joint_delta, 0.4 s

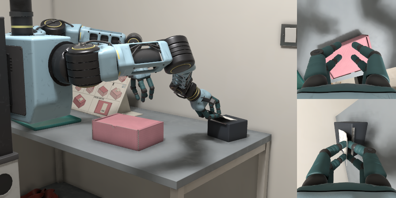R joints 98 29 -125 71 -134 45 91, 732 -263 113, 76 -22 -61, -59 18 -79, 0, tips 19 -5 131, 19 6 130, -19 6 130, -19 -6 130. L joints 105 1 -111 58 -73 71 -59, 592 -22 170, 19 -7 -98, -38 -93 0, 23, tips 19 20 131, 19 -19 131, -19 -20 131, -19 20 131. Torso joints 650. Base. Camera -656 -1004 485, 78 60 -20, 61 -79 0

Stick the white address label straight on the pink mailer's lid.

R606535506642544582489500t500510495i500486493m500488494r500513493 L502501501500501502499501t500500500i500501500m500499500r500500500 T498 B500500500
